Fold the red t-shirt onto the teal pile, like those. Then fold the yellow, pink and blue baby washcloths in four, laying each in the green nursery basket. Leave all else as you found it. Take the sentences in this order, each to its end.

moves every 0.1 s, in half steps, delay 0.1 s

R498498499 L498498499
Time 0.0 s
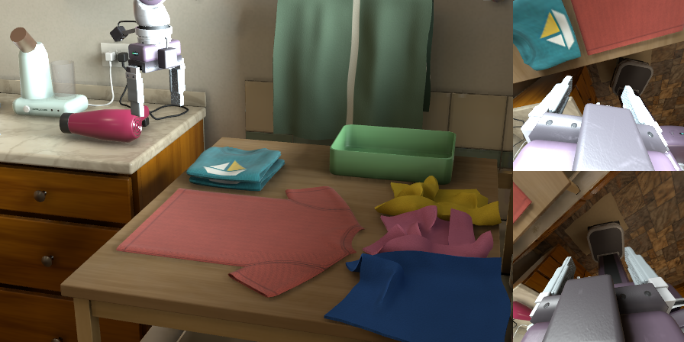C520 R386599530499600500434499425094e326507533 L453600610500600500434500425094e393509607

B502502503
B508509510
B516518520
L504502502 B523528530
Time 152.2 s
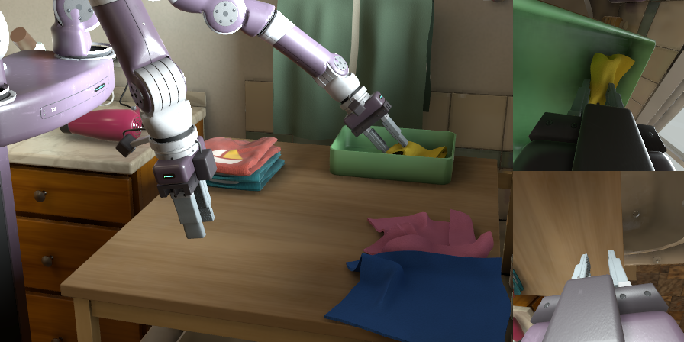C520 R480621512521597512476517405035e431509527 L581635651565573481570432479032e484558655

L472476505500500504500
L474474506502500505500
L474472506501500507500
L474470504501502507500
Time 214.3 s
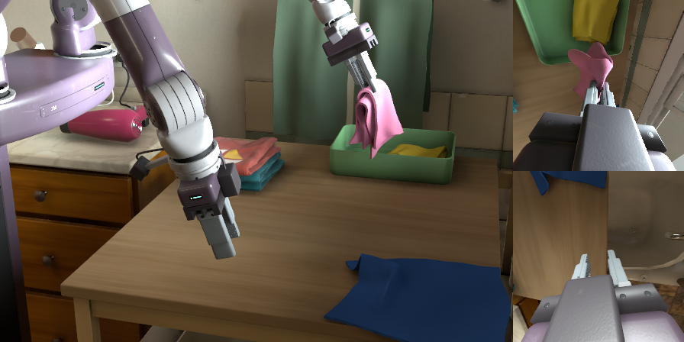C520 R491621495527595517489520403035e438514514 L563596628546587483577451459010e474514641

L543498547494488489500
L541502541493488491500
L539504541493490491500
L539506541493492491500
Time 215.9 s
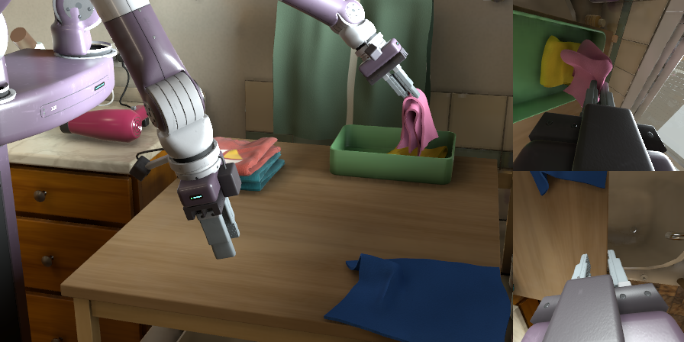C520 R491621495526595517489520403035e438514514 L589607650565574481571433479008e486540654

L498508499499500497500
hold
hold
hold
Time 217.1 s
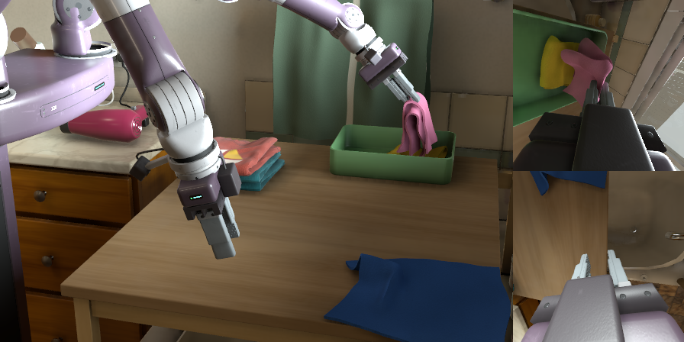C520 R491621495526595517489520403035e438514514 L589608650565573481570432479008e486542654

L510502496498500495500
L515504495
L515504495500500496500
L510504496500500496500
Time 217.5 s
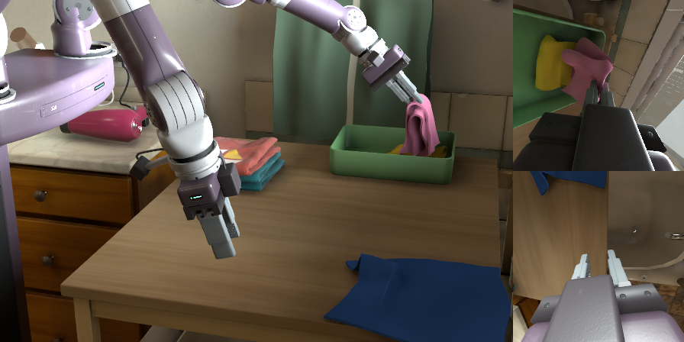C520 R491621495527595517489520403035e438514514 L591609649566572480569431480008e487545654

L506504496
L498506499
L492504503
L482502506500498500500
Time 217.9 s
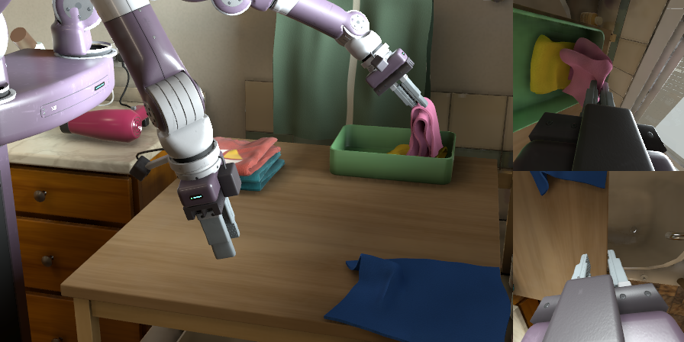C520 R491621495526595517489520403035e438514514 L593611649568571480568430480008e488549654

L476504505500498504500
L469504506501500507500
L466506509501500507500
L463506510503500508500
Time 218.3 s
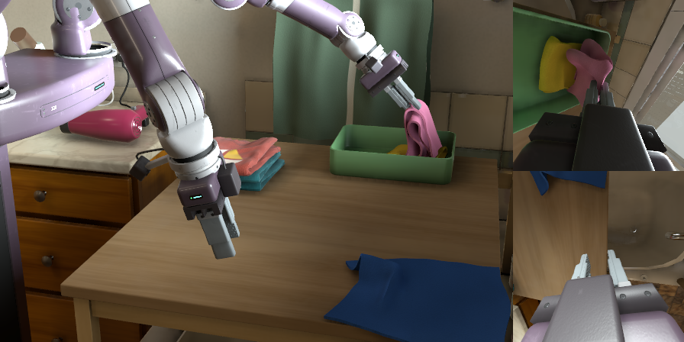C520 R491621495526595517489520403035e438514514 L589612650566573481570431480008e486545654

L463506510502500510500
L464506509502500510500
L466508509502500510500
L466510508502500510500
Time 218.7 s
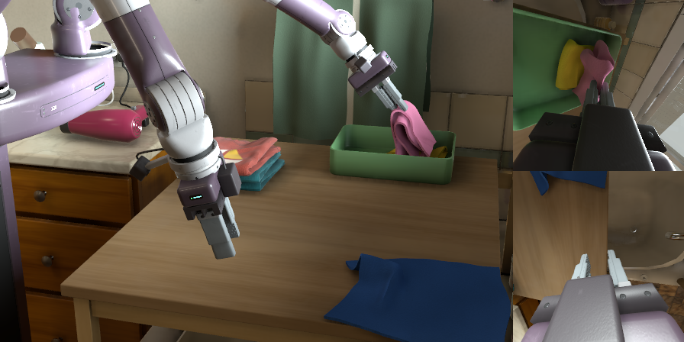C520 R491621495526595517489520403035e438514514 L582614652562577482574436479008e484540655

L466512508502500512500
L468512508503500512500
L467514510503500512500
L467516510503500512500
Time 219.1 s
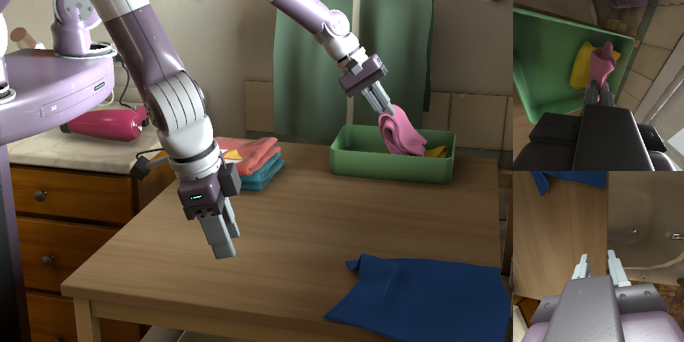C520 R491621495526595517489520403035e438514514 L575617654556581484578442477008e483537655

L468518508503500512500
L469518506503500512500
L471518507503500512500
L473520508505500513500
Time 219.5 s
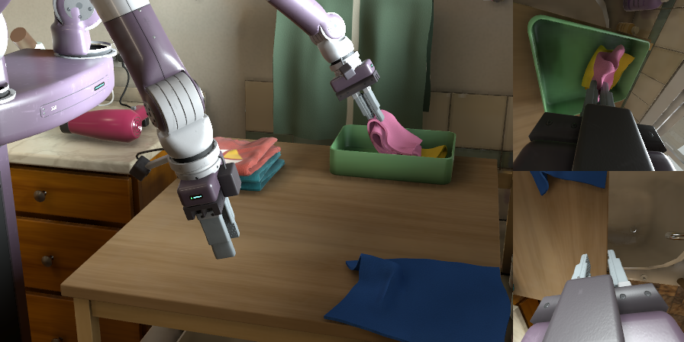C520 R491621495526595517489520403035e438514514 L569621656549586486583449476008e482535656

L474522506505500513500
L476524505506498511500
L478522506507498509500
L481520505505498509500
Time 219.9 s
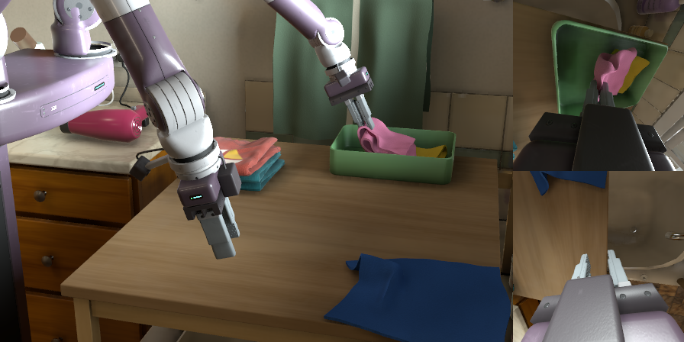C520 R491621495526595517489520403035e438514514 L564626657542590489587457475008e483536655

L486514503504498506500
L491506501503500503500
L496500500
L497498501501500503500
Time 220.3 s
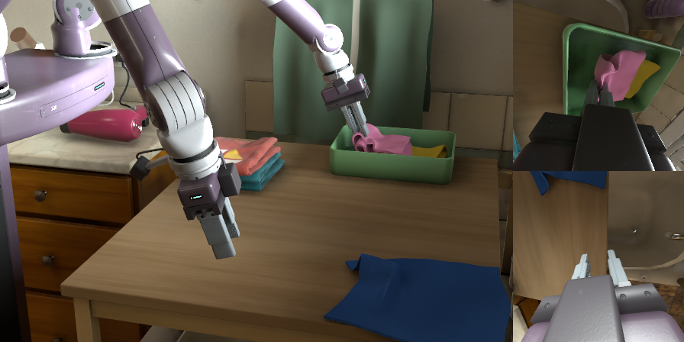C520 R491621495526595517489520403035e438514514 L562630658538592492589461474008e483537655

hold
hold
hold
L494500500501500503500
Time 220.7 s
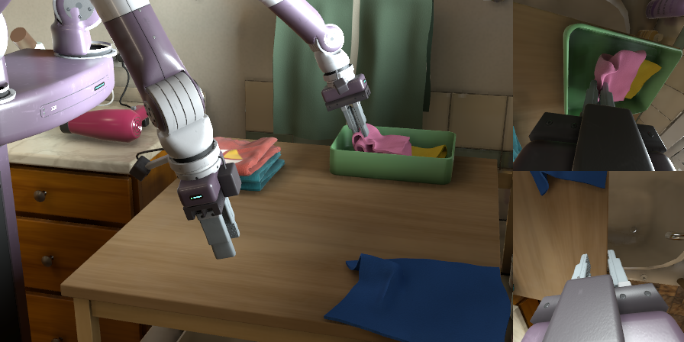C520 R491621495526595517489520403035e438514514 L562630658537593493589462474008e484537655

L491504501
L491506501502500505500
L492508503501500507500
L492508503503500508500
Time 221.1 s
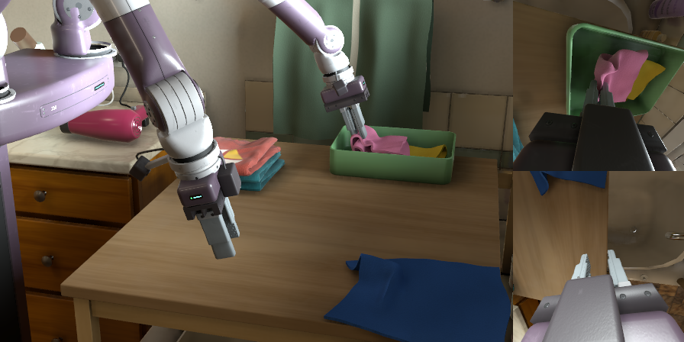C520 R491621495527595517489520403035e438514514 L561631658535593494590465474008e484537655

L490508502503500508500
L493508501503500508500
L493512501502500510500
L495510502505500509500
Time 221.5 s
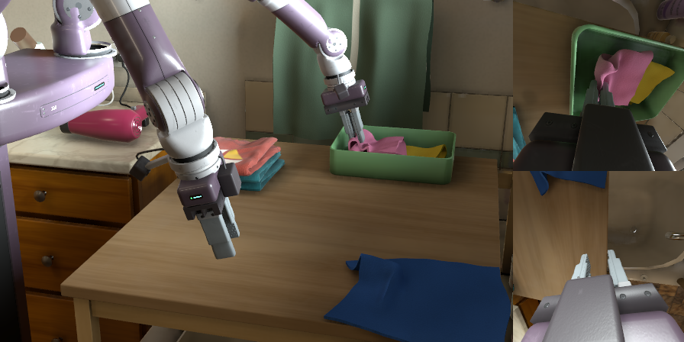C520 R491621495527595517489520403035e438514514 L560633658530595495592470473008e485539654

L495510502505500509500
L496508500503500508500
L496506498502500505510
L501502498
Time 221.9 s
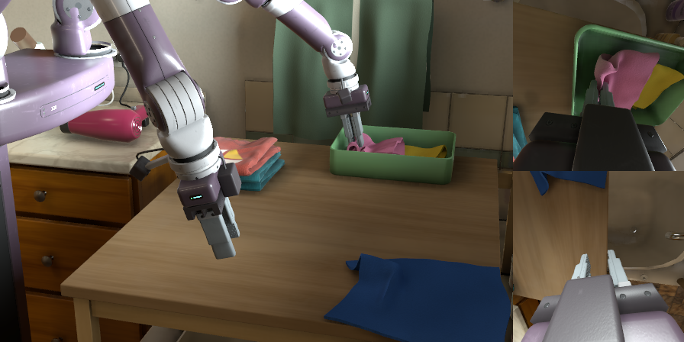C520 R491621495526595517489520403035e438514514 L559636659524597498593477473010e487543654

L503498499
L503496497
L505496498500500500510
L505496498
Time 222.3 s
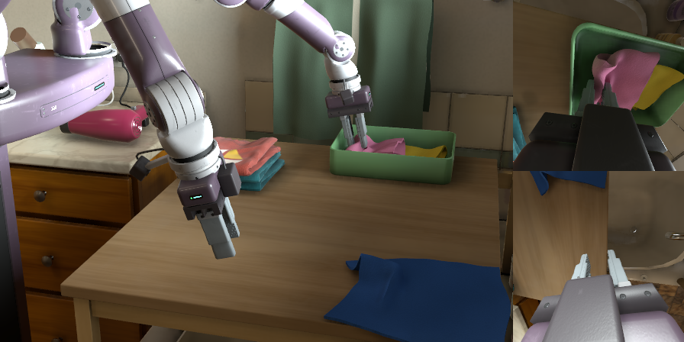C520 R491621495527595517489520403035e438514514 L560636658523597498593477473028e487545653

L505496498
hold
L500496500
L498490499
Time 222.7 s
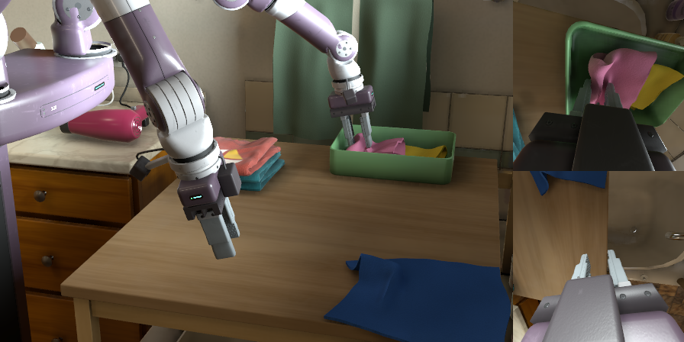C520 R491621495526595517489520403035e438514514 L561636658523597498593477473028e488546653

L497486501499500497500
L497478501
L496470500500500496500
L497462501500500496500
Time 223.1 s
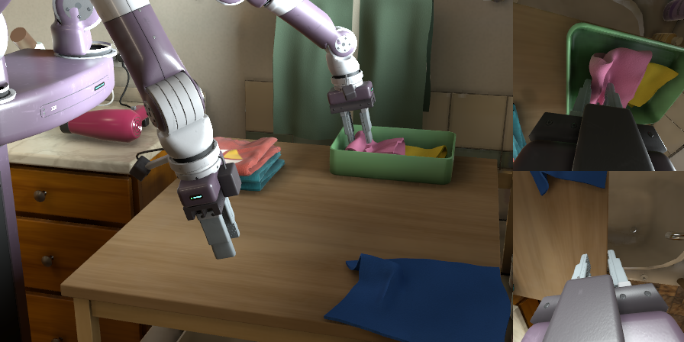C520 R491621495526595517489520403035e438514514 L561632658525597498593476473028e487543653

L496460500500500496500
L496462500499500497500
L496464500499500497500
L493466497499502497500
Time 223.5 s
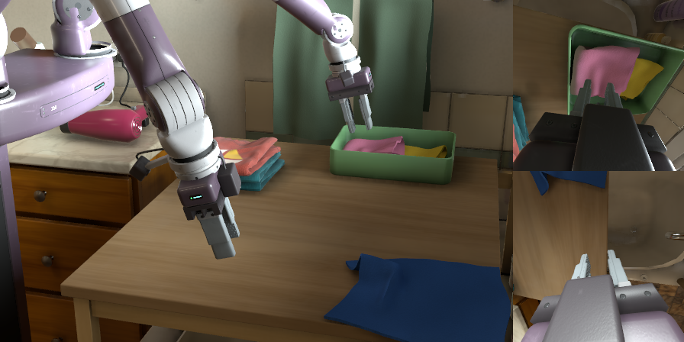C520 R491621495526595517489520403035e438514514 L561625658528596498592473473028e485536653

L492466492499504497500
L488466486499506497500
L483466480499510497500
L480468474499514497500
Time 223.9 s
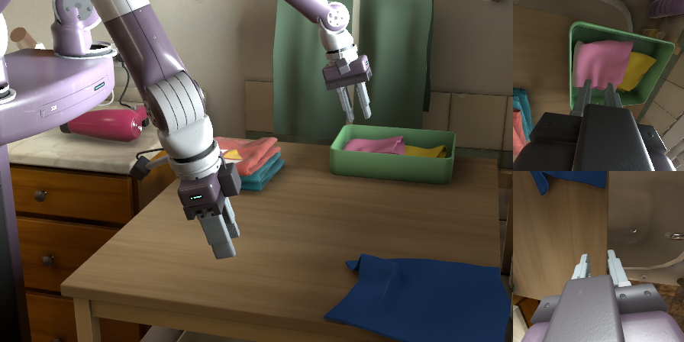C520 R491621495526595517489520403035e438514514 L559618656530595496591470470028e483529653

L479472472499514497500
L479478472498516499500
L480484470498516499500
L480492465500518500500
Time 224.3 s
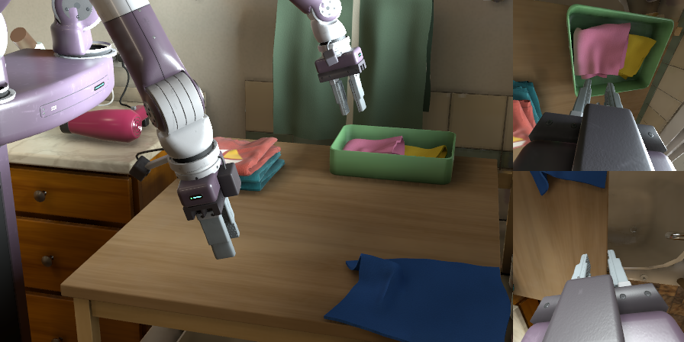C520 R491621495526595517489520403035e438514514 L555613650531595492586469460028e479522651

L480496461502520501500
L476500455506522502500
L474498448507526503500
L472500443508530501500
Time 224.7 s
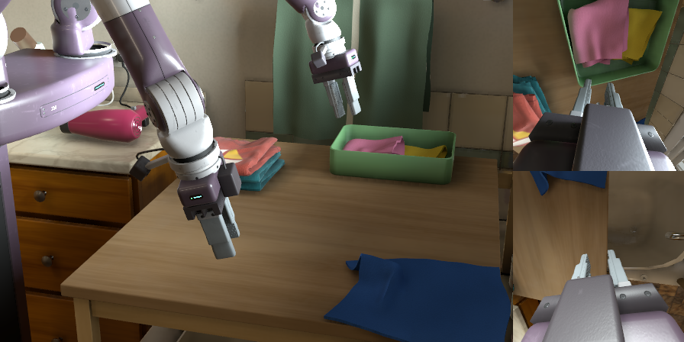C520 R491621495526595517489520403035e438514514 L551612641529595490579471446028e477519647

L472500438510532502500
L471500436513532501500
L470498433513534499500
L469500430513534499500
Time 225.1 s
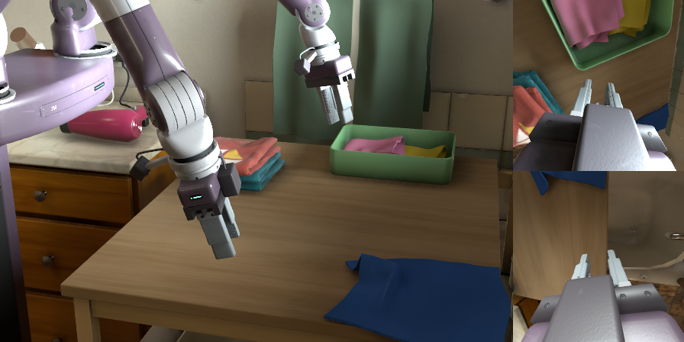C520 R491621495526595517489520403035e438514514 L545613627526596492564476427028e475516639

L471500431514534497500
L472500434514534497500
L472500438513534495500
L473500441511532494500
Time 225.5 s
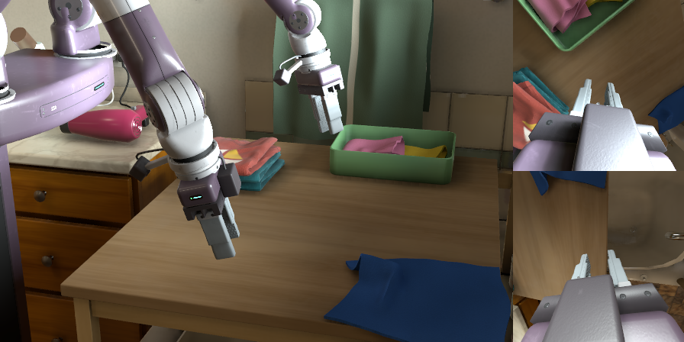C520 R491621495526595517489520403035e438514514 L539613613527596496543484411028e472515630

L477500447510528496500
L479500452510526496500
L483500458509522495500
L485498468506518496500
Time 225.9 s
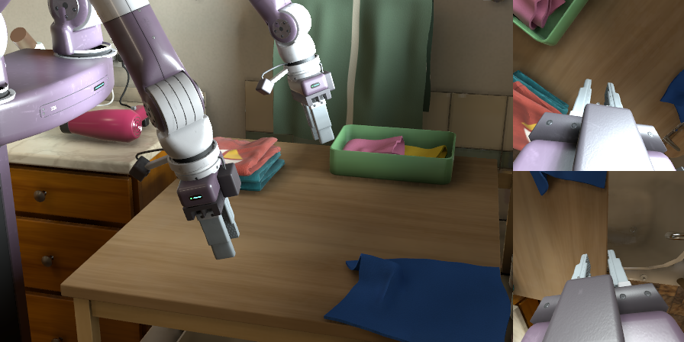C520 R491621495526595517489520403035e438514514 L535613601530595498523491403028e468514623

L488498477503514497500
L494500489
hold
hold
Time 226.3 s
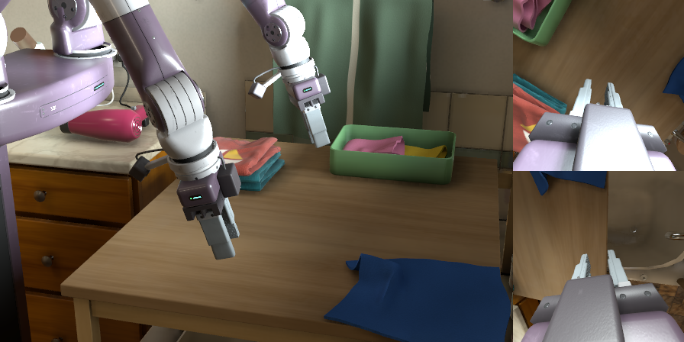C520 R491621495527595517489520403035e438514514 L533614597532595498515493401028e467514620

hold
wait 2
L498498504
hold
hold
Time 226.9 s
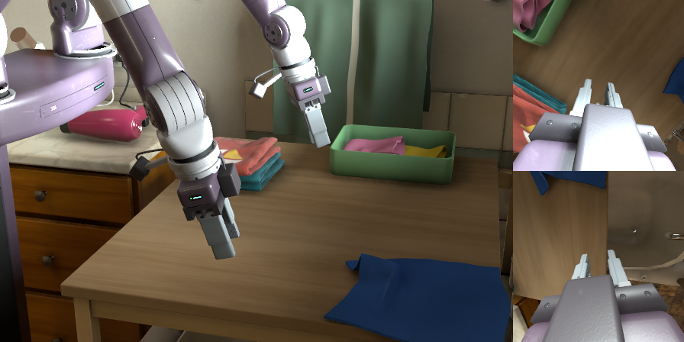C520 R491621495527595517489520403035e438514514 L533614597532595498515493401028e467514620

hold
R509500499498498499500 L501502483502506496500
R520502500497498497500 L503504462503512493500
R528504496495498496500 L505508448503516488500
R532506496493496495500 L509508439504520486503
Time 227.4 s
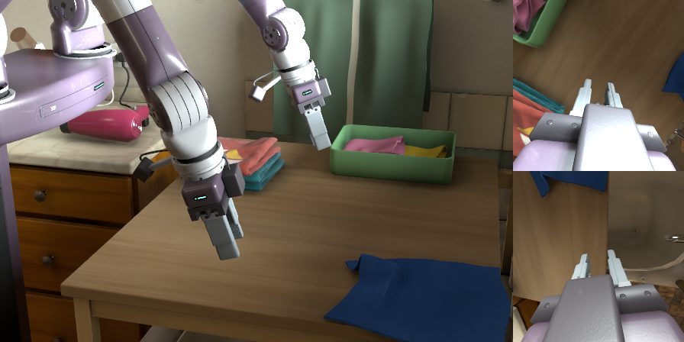C520 R493621495527595516490519402035e439515514 L533614593534594498511494401028e467515618

R538506497494496493500 L509510432502522486500
R541506496494496493500 L510510426502524486500
R544506495492496492500 L509514423500526485500
R544508495492496492500 L512514420501526483500
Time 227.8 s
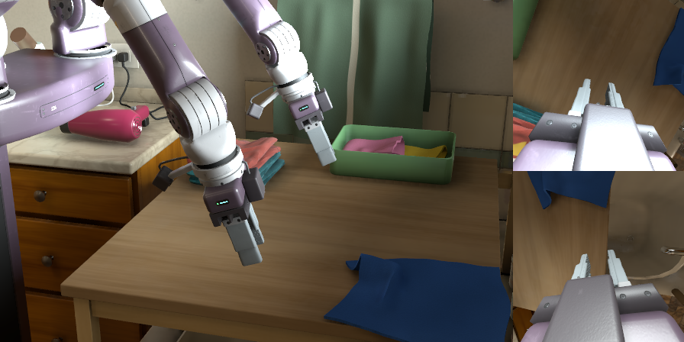C520 R501623494530594513493516401035e442520515 L536617579542590494495496400031e466521611

R543510496492496492500 L511514422499524482500
R543510496493496491500 L512514425498524484503
R540508497495496491500 L511514433497524486500
R538510499494496493500 L509514439497522486500
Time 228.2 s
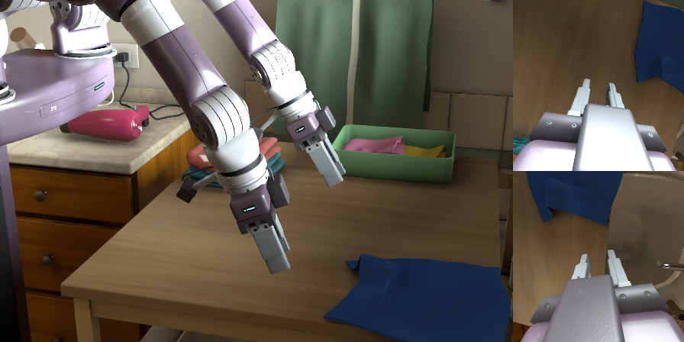C520 R510625492535593509497511401035e446526515 L538620562550585486477498403034e465529604

R535510500494496493500 L509516443495520487500
R535512500494496493500 L510518446495518487500
R535514500494496493500 L511520448497518488500
R535518500494498493500 L511522448496520490500
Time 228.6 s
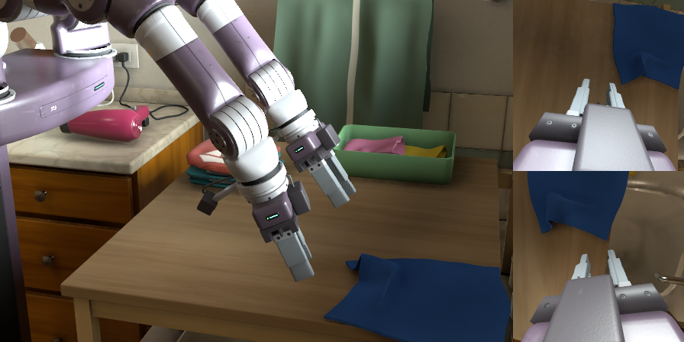C520 R519628491538592507501507400035e449532516 L541624549555580477462499407034e465538599

R537518500495498491500 L511524448494520489500
R534520501495496491503 L511524448494518489500
R532518501494496493500 L511524453494516489500
R530516500496496494500 L510522456493516491500
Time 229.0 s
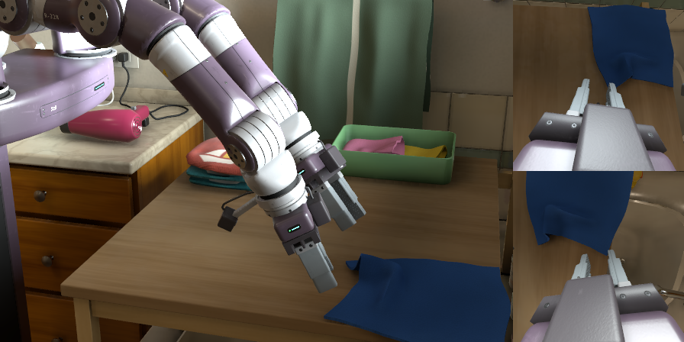C520 R527633491543590505504504400038e452540516 L543630537557575467450500413034e467549595

R526516500496498494500 L509520465495514491500
R523514501496498494500 L508516471495512491500
R516510503 L505512478496508494500
R510504502 L502508486497506497500
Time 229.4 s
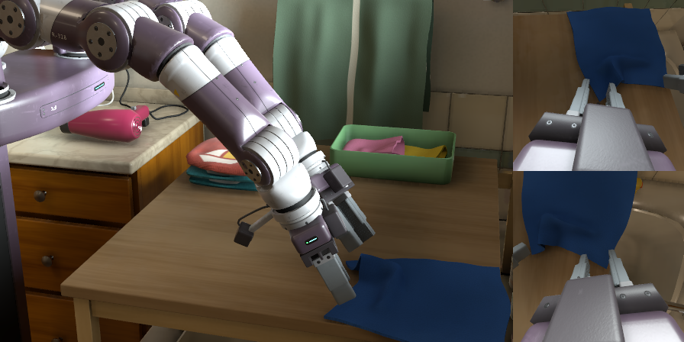C520 R533637490546589503506501400038e454549517 L545635528558571459442501419034e468558593

R503500503499500497500 L500502494
R499498502
hold
L496498505
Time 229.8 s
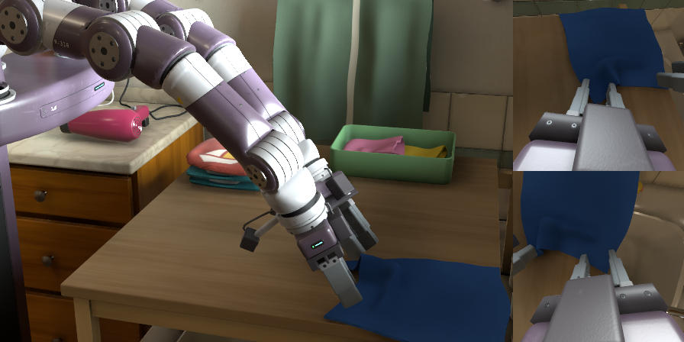C520 R534638490547588503506500400038e454551517 L546636526557570457439500420034e469561592

hold
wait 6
R498502504 L497502503
R501508503 L497506501
R502512501 L501512498
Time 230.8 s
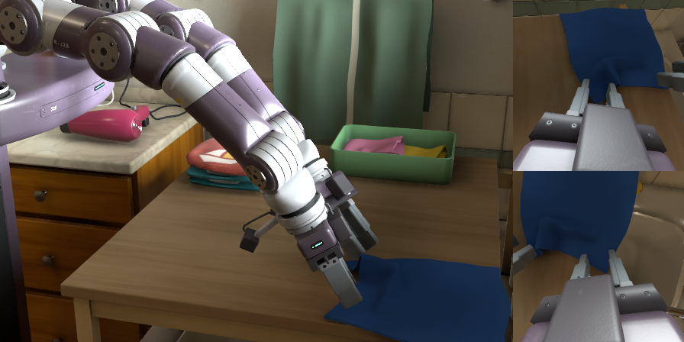C520 R534638490547588503506500400038e454552517 L546637526557569457439500420034e469561592

R502514501 L502514496
R501514503 L501516498
R501516503 L501514498
R501512503 L498510499
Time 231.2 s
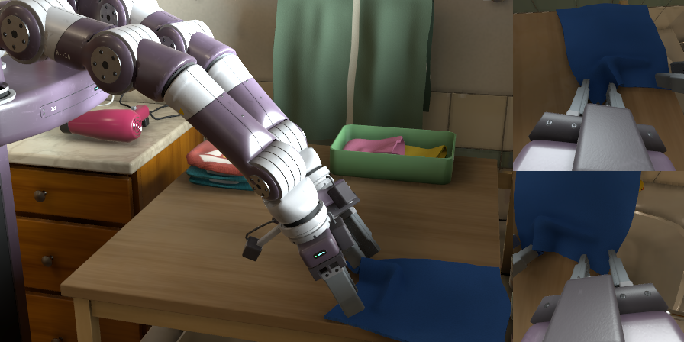C520 R535642490547588503506500400038e455556517 L547640525557570457439500420034e469567592

R499508502 L497506501
L497506503
L496506505
hold
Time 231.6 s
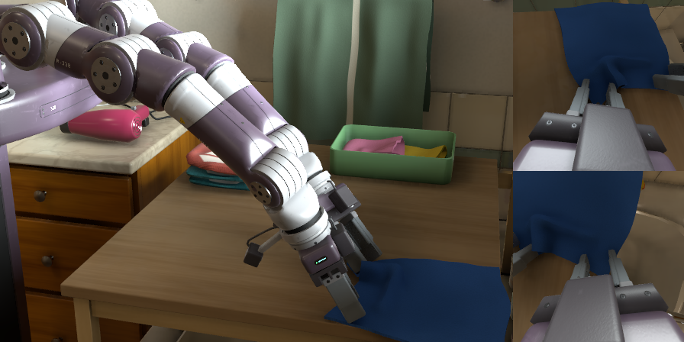C520 R536644490547588503506500400038e454560517 L547641524558569456439500420034e468572592

hold
R499502502500500500494 L496506505500500500495
R499502502500500500490 L496506505500500500490
R499502502 L496504505
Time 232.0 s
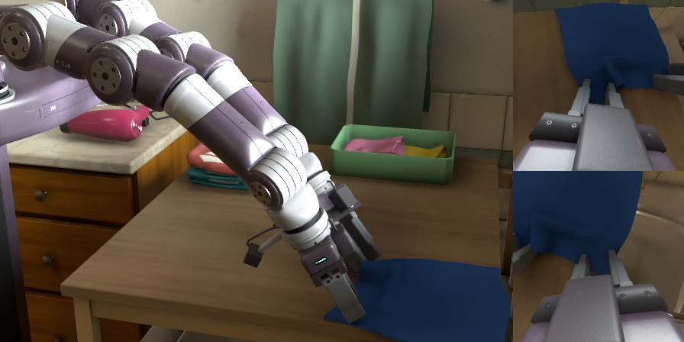C520 R536644490547588503506500400037e454560517 L547641524558569456439500421029e468572592

R497502501499500502497
hold
R497502503
hold
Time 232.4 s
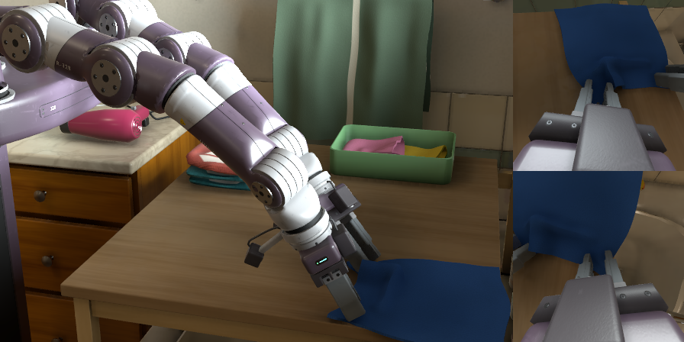C520 R536644490547588503506500400025e454561517 L547641524558569456439500421024e468571592

R497502503500500500496 L496506505502500501495
hold
hold
hold
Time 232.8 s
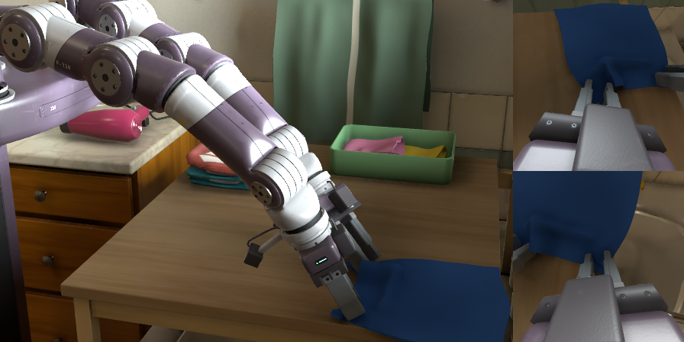C520 R536644490547588503506500400021e454561517 L547641524558569456439501421024e468572592

hold
hold
hold
hold
R498502504500500500494 L495504507499500502494
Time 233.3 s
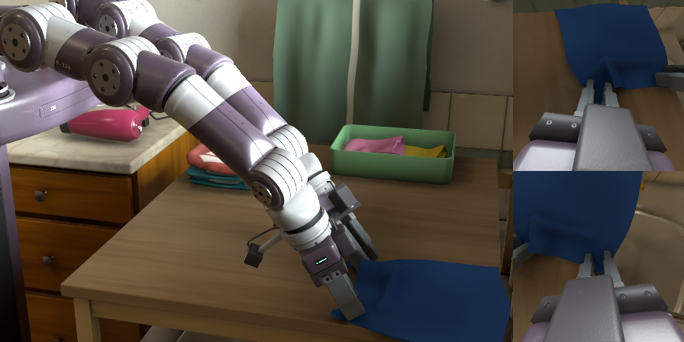C520 R536644490547588503506500400022e454561517 L548641524558569456439501421020e468572592

hold
R497502503
hold
R497502503500500500494 L496506505502498501496
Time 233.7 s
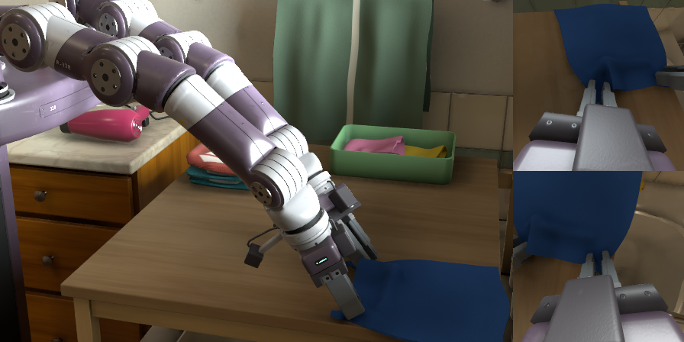C520 R536644490547588503506500400016e454560517 L547641524558569456439500421014e468571592

hold
L496504505502500501497
hold
L495506507499500502503
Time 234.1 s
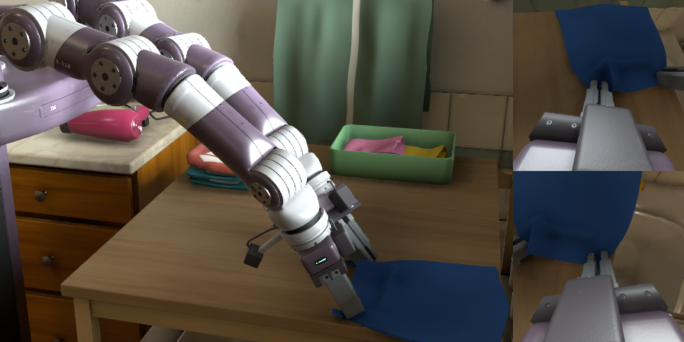C520 R536644490547588503506500400011e454560517 L548641524558569456439500420007e468572592

hold
R498502504499500502497 L495506507502500501497
hold
hold
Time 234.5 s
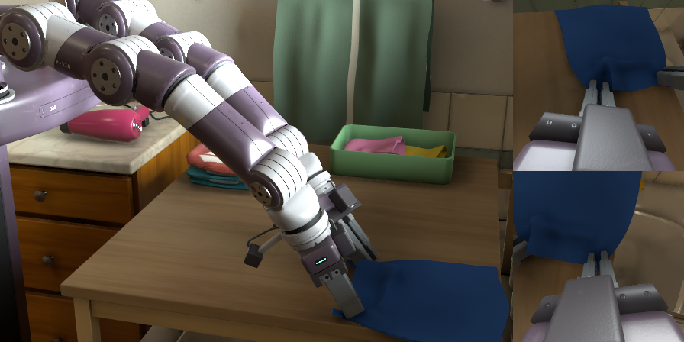C520 R536644490547588503506500400007e455560517 L548641524558569456439500421006e468572592

hold
hold
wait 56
R496494505 L492498508
R493486506 L489488511501500503500
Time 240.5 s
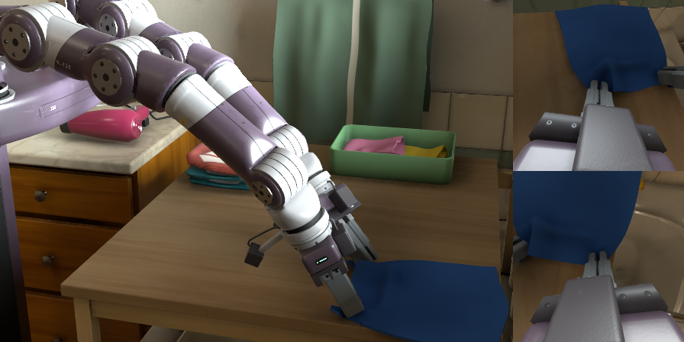C520 R536644490547588502506499400007e455560517 L548641524558569456439500421006e468572592

R490474509499500502495 L487478514
R486464512 L486466518503500503495
R484460517501500503500 L481460520503500503500
R481460518 L479460524503498503500
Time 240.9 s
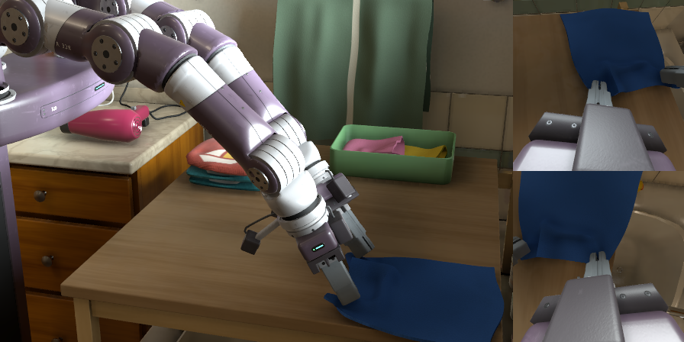C520 R534639491546589502506499400004e455552518 L546636526557570457439500421002e469561592

R481460518500498504500 L478460526502500505500
R481458518 L478460526504500506500
R482460523498500504500 L479460530505500504500
R479460528500500506500 L477460534505500504500
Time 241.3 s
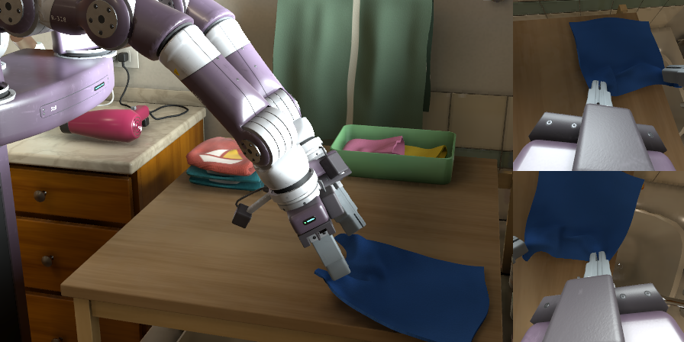C520 R531630495544590502506500400004e454541519 L542628531555573459439500421002e469548593

R477458534 L474460541504500506500
R473456538500498506500 L472458547505502509500e492438523
R471456544500498506500 L469458552505502509500e488440529
R469456548501498509500e494470515 L467456553506502507500e492428523
